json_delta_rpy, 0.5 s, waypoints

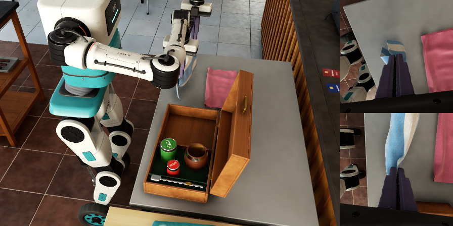R 383 47 124, 1 9 -100, 98 -17 -1, 2. L 426 272 151, -2 -13 -99, 99 -14 0, 2. Base. Camera 451 -1074 973, -7 72 -69, 99 10 0

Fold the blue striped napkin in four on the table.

{"right": {"position": {"x": 62.3, "y": -58.9, "z": 53.6}, "rotation": {"roll": -1.1, "pitch": -2.8, "yaw": 4.0}}, "left": {"position": {"x": 46.7, "y": -36.1, "z": 26.9}, "rotation": {"roll": 4.1, "pitch": -2.9, "yaw": 1.7}, "grip": 0.03}}
